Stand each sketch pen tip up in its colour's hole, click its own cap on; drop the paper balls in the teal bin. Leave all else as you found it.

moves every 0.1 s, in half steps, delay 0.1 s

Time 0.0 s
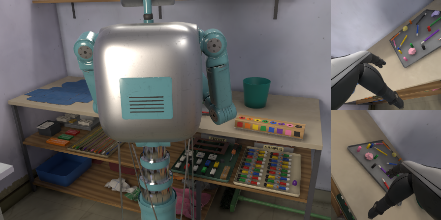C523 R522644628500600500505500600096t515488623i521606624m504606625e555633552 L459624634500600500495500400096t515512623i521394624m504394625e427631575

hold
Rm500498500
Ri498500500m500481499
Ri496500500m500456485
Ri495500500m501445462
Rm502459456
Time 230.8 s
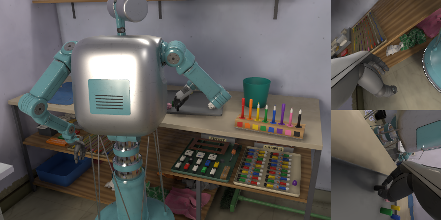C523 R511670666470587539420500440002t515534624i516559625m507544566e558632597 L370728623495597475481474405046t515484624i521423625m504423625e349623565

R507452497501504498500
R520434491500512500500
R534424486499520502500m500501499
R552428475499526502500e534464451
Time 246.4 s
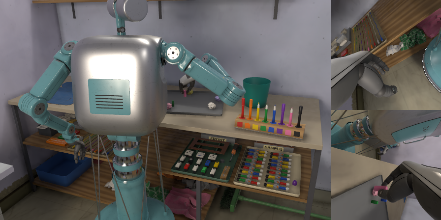C523 R520643650487587548403500476003t515533624i516558625m507544563e567619571 L370728623495597475481474405046t515484624i521423625m504423625e349623565

Re456556516
Re454552519
Re466536514
hold
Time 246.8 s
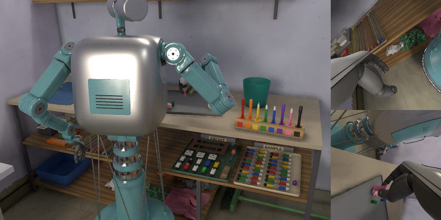C523 R520643650487587549403500475003t515533624i516558625m507544563e556633575 L370728623495597475481474405046t515484624i521423625m504423625e349623565

hold
R503500499
R517494491500506500500
R536488479500512500500
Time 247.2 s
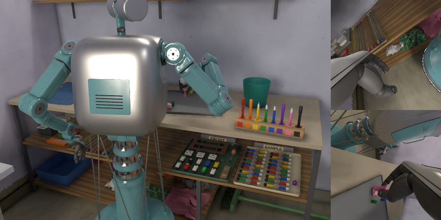C523 R521642650488587549403500476003t515533624i516558625m507544563e556633575 L370728623495597475481474405046t515484624i521423625m504423625e349623565

R552484468500520500500
R565480462500526500500
R574476458500530500500
R581474455500534500500e489482437
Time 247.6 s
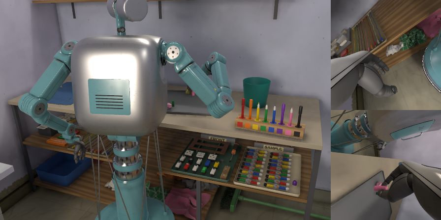C523 R533638643496586550400500492003t515533624i516558625m507544563e555631566 L370728623495597475481474405046t515484624i521423625m504423625e349623565

R583474452500536500500e488480439
R583474452500536500500
R582474453500538500500e484482456
R580474457498538499500e490474454
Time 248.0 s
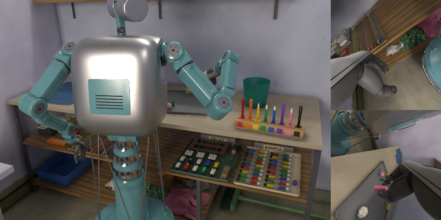C523 R551633632509586550402499519003t515533624i516558625m507544563e551628554 L370728623495597475481474405046t515484624i521423625m504423625e349623565

R578474458499538497500e491480464
R578476458501538498500
R576478459500538500500
R573476460500538500500
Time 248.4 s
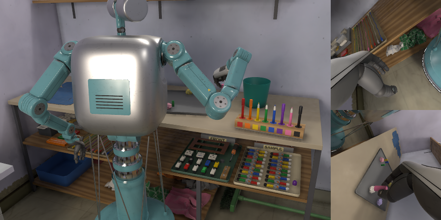C523 R569627623522586546411499545003t515533624i516558625m507544563e549624546 L370728623495597475481474405046t515484624i521423625m504423625e349623565

R573476460498538499500
R574476458498538499500
R575476461500538500500
R575478461500538500500
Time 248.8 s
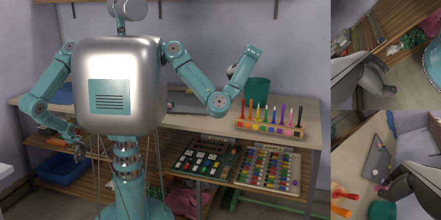C523 R585622613534586537427499569003t515533624i516558625m507544563e549622544 L370728623495597475481474405046t515484624i521423625m504423625e349623565

R575478461498540499500
R576478459499538497500
R576478459501538498500
R578480458500538500500
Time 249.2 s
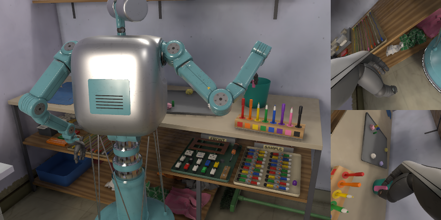C523 R602617604543586526450499586003t515533624i516558625m507544563e551619543 L370728623495597475481474405046t515484624i521423625m504423625e349623565

R581482458500538500500
R584486457498538499500
R585492455499538497500
R588502455499538497500
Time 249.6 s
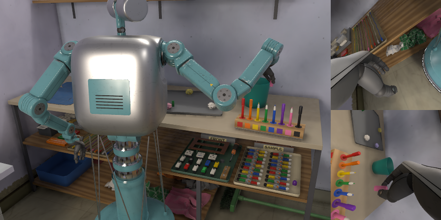C523 R620614594548587513476499597003t515533624i516558625m507544563e555615543 L370728623495597475481474405046t515484624i521423625m504423625e349623565

R584524457500538500500
R575546461500536500500
R553562474499532497500
R530568485499526497500
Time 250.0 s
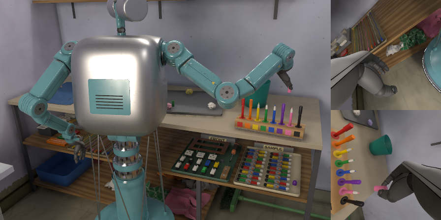C523 R637620584550587500503499600003t515533624i516558625m507544563e558613544 L370728623495597475481474405046t515484624i521423625m504423625e349623565

R514562497498516499500
R504550500500510500500
R500528500
hold
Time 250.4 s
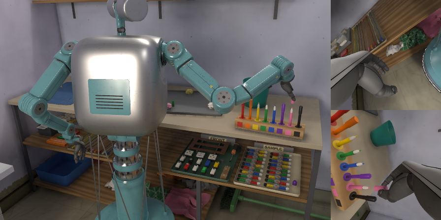C523 R640632583550587494514499599003t515533624i516558625m507544563e554618545 L370728623495597475481474405046t515484624i521423625m504423625e349623565

R499500502
hold
R500502500
R502506501501500498500
R502514501503500499500
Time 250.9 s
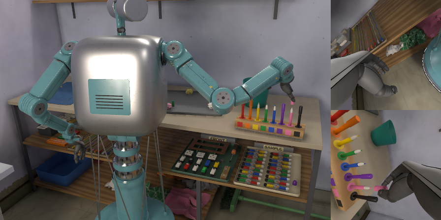C523 R640633583550586494514499599003t515533624i516558625m507544563e554619545 L370728623495597475481474405046t515484624i521423625m504423625e349623565

R502518501503500499500
R500518500
R500520500
R500522500t501507498i501493498m500501499
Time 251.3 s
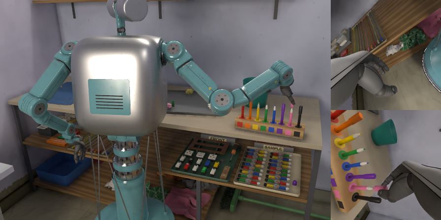C523 R640637583551586495514497599003t515533624i516558625m507544563e552621546 L370728623495597475481474405046t515484624i521423625m504423625e349623565

R500522500t500502499i500498499m500500499
R500522500t500499500i500501500m500499500
R500516500t500499500i500501500m500499501
R500510500t500498500i500502500
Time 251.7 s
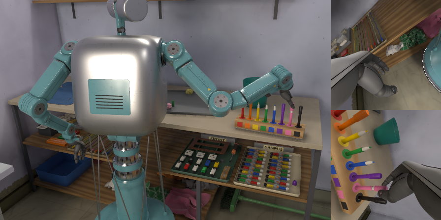C523 R640641583550586495514497599005t515532624i516559625m507544563e551622546 L370728623495597475481474405046t515484624i521423625m504423625e349623565

Rt500498500i500502500
Rt500497500i500503500
Ri499504500m500500502
hold
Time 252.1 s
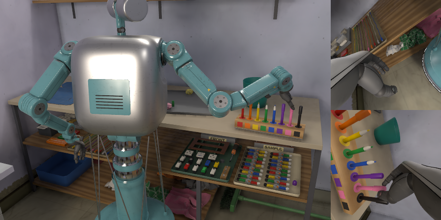C523 R640642583551586495514497599009t515529624i516562625m507544564e551623546 L370728623495597475481474405046t515484624i521423625m504423625e349623565

Ri499503500m500500506
hold
R500496500t500497500i500503500
R498476503t500496500i500503500m500500502
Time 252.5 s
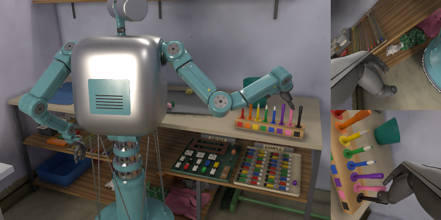C523 R640642583551586495514497599011t515529624i515566625m507544569e551623546 L370728623495597475481474405046t515484624i521423625m504423625e349623565

R491456511500498500500m500500502
R470454531499490502500m500500502
R449466554501480503500m499500502
R437482567501474503500m499500502
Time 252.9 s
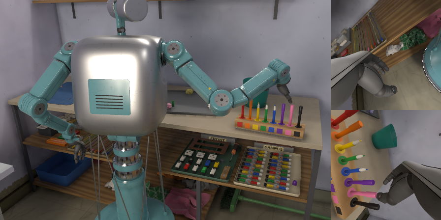C523 R636634588550586497509498600016t515525624i515569625m507543572e552621545 L370728623495597475481474405046t515484624i521423625m504423625e349623565

R431494573500472504500m500500502
R427502575500472504500m500500502
R426508577500470504500
R427510575500468504500
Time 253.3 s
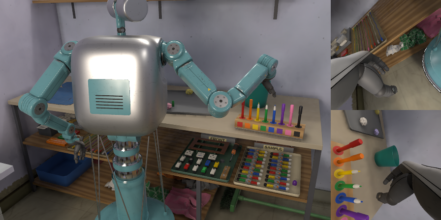C523 R621633604548588507489498599016t515525624i515569625m506543574e550623546 L370728623495597475481474405046t515484624i521423625m504423625e349623565

R428510574499466506500
R426510572499466506500
R426510572500466504500
R425512571500466504500
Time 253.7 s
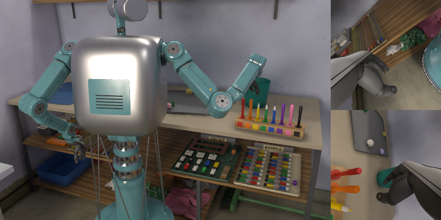C523 R604635621542589517465499594016t515525624i515569625m506543574e551624548 L370728623495597475481474405046t515484624i521423625m504423625e349623565

R423512570499464506500
R423512570497464505500
R422512568498464503500
R421512567498464503500
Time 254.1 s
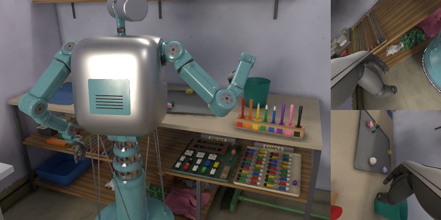C523 R587637637533591525442499581016t515525624i515569625m506543574e555624552 L370728623495597475481474405046t515484624i521423625m504423625e349623565

R419512566497462505500
R419512566497462505500
R418514563498464503500
R418512558498464503500
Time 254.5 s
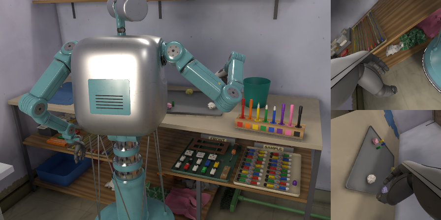C523 R569640651523592531422499562016t515525624i515569625m506543574e561622560 L370728623495597475481474405046t515484624i521423625m504423625e349623565

R419510557496464502500
R424512553496468502500
R429510548498472503500
R434508544498472503500
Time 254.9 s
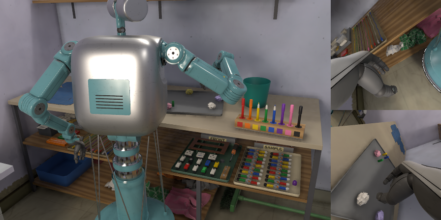C523 R550643664513594532408499538016t515525624i515569625m506543574e570617575 L370728623495597475481474405046t515484624i521423625m504423625e349623565

R435510543497472501500
R432510543497474501500
R429510544499472502500
R421512546496470502500
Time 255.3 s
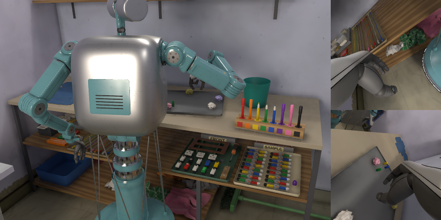C523 R537645672507594532402500521016t515525624i515569625m506543574e571617586 L370728623495597475481474405046t515484624i521423625m504423625e349623565

R415514549496468502500
R408514552497468501500
R408514552497468498500
R407514550496468500500
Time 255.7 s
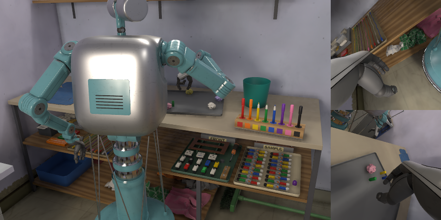C523 R518648683499595530400500498016t515525624i515569625m506543574e564623606 L370728623495597475481474405046t515484624i521423625m504423625e349623565

R407516550497470501500
R408518548498472499500
R413520544498474499500
R425524539498478499500
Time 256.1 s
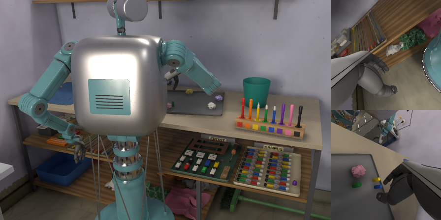C523 R498652694493596526403500475016t515525624i515569625m506543574e551625626 L370728623495597475481474405046t515484624i521423625m504423625e349623565

R439530531498482499500
R460534520498488499500
R479534511500492500500
R495522504
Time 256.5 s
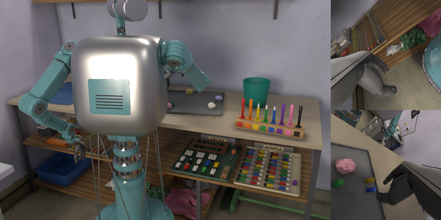C523 R487659699491597524407500464016t515525624i515569625m506543574e539625637 L370728623495597475481474405046t515484624i521423625m504423625e349623565

R500508500
hold
hold
R500514500
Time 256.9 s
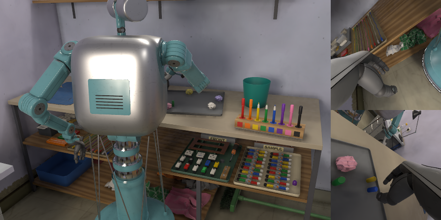C523 R486661700491597524407500463016t515525624i515569625m506543574e538625637 L370728623495597475481474405046t515484624i521423625m504423625e349623565

R499530502
R497536501
R498532499t500501501i500497500
R500524500t500503501i500495500
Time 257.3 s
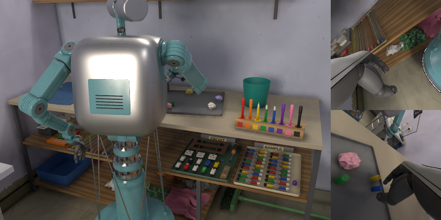C523 R486667700490597524407500463016t515525624i515569625m506543574e537627636 L370728623495597475481474405046t515484624i521423625m504423625e349623565

R500516500t500504500
R500510500t500505500i500495500
R500506500t500505500i500495500
Rt500504500i500495500
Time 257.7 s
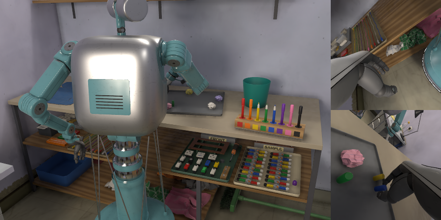C523 R486670700490597524407500463009t515529624i515563625m506543574e536628635 L370728623495597475481474405046t515484624i521423625m504423625e349623565

Rt500505500i501495500
Rt500505500i501495500
Rt500501499i500498499
Rt501504498i501495498m500500499
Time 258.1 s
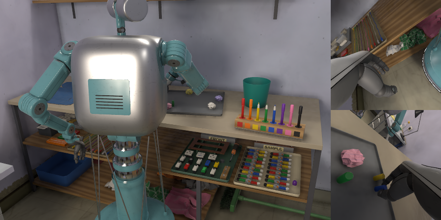C523 R486670700490597524407500463004t515533625i516559626m506543574e536628635 L370728623495597475481474405046t515484624i521423625m504423625e349623565

Rt501509497i501491497m500500497
Rt501511497i501490497
Rm500500497
R500496500m500500497
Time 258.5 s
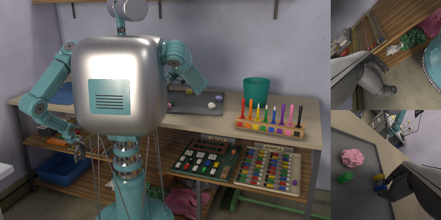C523 R486670700490597524407500463002t515533624i516558625m506544572e536628635 L370728623495597475481474405046t515484624i521423625m504423625e349623565

R503476499m500500497
R507452497500502500500m500500497
R520432491500510500500
R533422485499520502500m500500497
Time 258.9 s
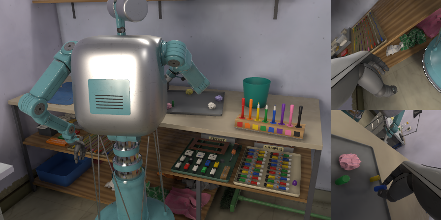C523 R488661699491597525406500466003t515533624i516558625m506544568e540626635 L370728623495597475481474405046t515484624i521423625m504423625e349623565

R553426474499526502500
R568438464500528500500
R580452459500530500500m500500497
R584460457497530501500
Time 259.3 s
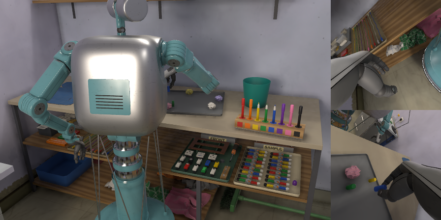C523 R500648693496596526401500483003t515533624i516558625m506544566e549625629 L370728623495597475481474405046t515484624i521423625m504423625e349623565

R588468455497532501500
R589474453500532500500m500501498e553488422
R589478453500534500500
R587480452498534499500
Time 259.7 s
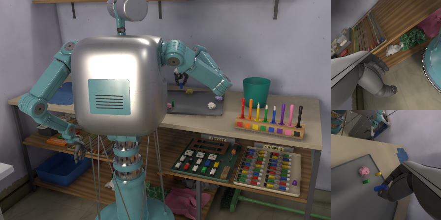C523 R519641683502597526400500508003t515533624i516558625m506545563e562622613 L370728623495597475481474405046t515484624i521423625m504423625e349623565

R587482452498534499500
R583484452500534500500
R574486454500530500500
R567488458500526500500
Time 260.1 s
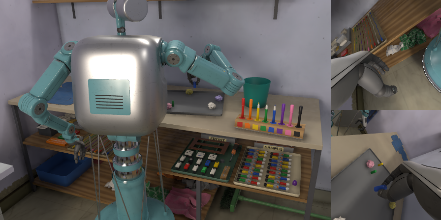C523 R537637672508597525405500533003t515533624i516558625m506545562e572616594 L370728623495597475481474405046t515484624i521423625m504423625e349623565

R559490463498526499500e506484439
R557492464498526499500
R558492462500524500500
R560490459500526500500
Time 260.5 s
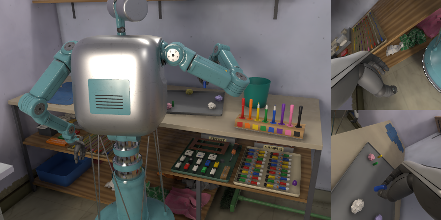C523 R551635664512597522413500550003t515533624i516558625m506545562e574611579 L370728623495597475481474405046t515484624i521423625m504423625e349623565

R565488453498530499500
R571488447498534499500
R575488440498534499500
R577486437498536499500
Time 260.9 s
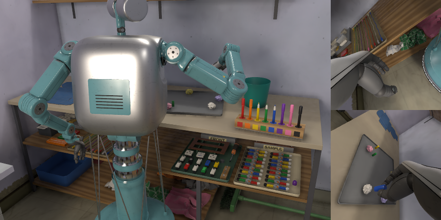C523 R565633653517597519427499568003t515533624i516558625m506545562e569615568 L370728623495597475481474405046t515484624i521423625m504423625e349623565

R577486437499536497500
R577486434501536498500
R576488431500536500500
R574488430498536499500
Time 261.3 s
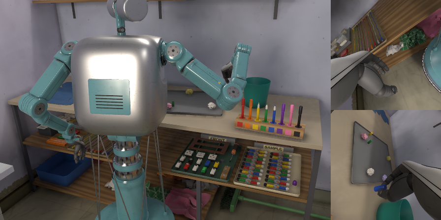C523 R582630638522597514448499585003t515533624i516558625m506545562e563620560 L370728623495597475481474405046t515484624i521423625m504423625e349623565

R573488429498536499500
R573488429498536499500
R572488426498534499500
R570488425498534499500
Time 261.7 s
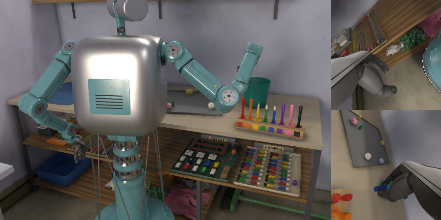C523 R598627623525597507472500596003t515533624i516558625m506545562e559621554 L370728623495597475481474405046t515484624i521423625m504423625e349623565

R570490425500532500500
R570492425500532500500
R568498424498530499500
R565502427498528499500
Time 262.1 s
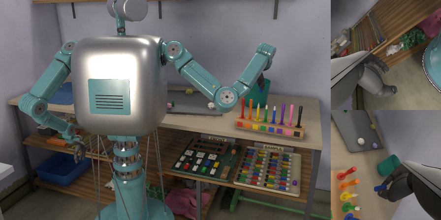C523 R613625606525597502496500600003t515533624i516558625m506545562e557620551 L370728623495597475481474405046t515484624i521423625m504423625e349623565

R556512438498524499500
R543522451498518499500
R525532470498512499500
R512536488499508497500
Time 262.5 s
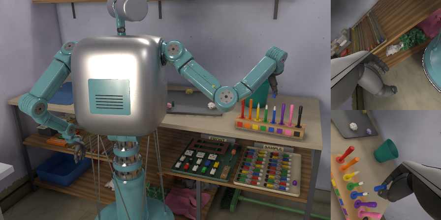C523 R624628593525597497511500599003t515533624i516558625m506545562e557618549 L370728623495597475481474405046t515484624i521423625m504423625e349623565

R504524498
hold
R499500502500500500500
hold
hold
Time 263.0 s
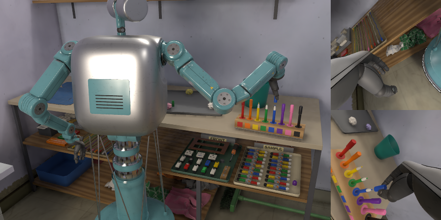C523 R625632592526597496514500599003t515533624i516558625m506545562e555620549 L370728623495597475481474405046t515484624i521423625m504423625e349623565

R498504499
R499510497502500501500
R498514499
R500518500
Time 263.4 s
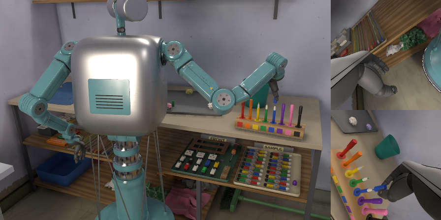C523 R624634592525597497514500599003t515533624i516558625m506545562e554621549 L370728623495597475481474405046t515484624i521423625m504423625e349623565

R500520500
R500522500t501507498i501493498
R500522500t500502499i500498499
R500520500t500499500i500501500
